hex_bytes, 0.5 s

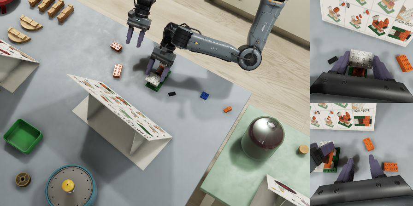R -91 1371 999, -28 71 -65, -92 0 40, 42. L 6 1408 848, -39 66 -64, -85 0 52, 63. Camera 1484, 0 89 45, 100 0 0

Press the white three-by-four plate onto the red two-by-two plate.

8008008008008008008EC7B08068307E57E780D738
